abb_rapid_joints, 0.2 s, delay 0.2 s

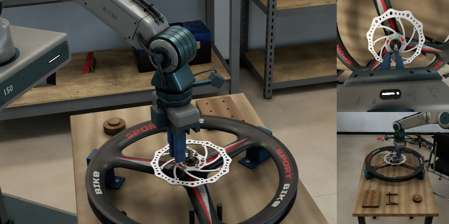R joints 25 59 18 62 -17 62 -59, 698 -190 116, 0 0 -100, 78 -63 0, 12. Torso joints 555. Camera 1099 -1018 745, -39 77 -50, 90 42 -5
MoveAbsJ [25.4,58.8,18.0,61.5,-17.3,62.1,-58.8], vmax, fine, tool0;
g_MoveTo 12.4;
Set_torso [554.8];

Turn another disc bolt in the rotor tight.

MoveAbsJ [25.9,58.8,19.3,61.9,-18.6,62.1,-65.1], vmax, fine, tool0;
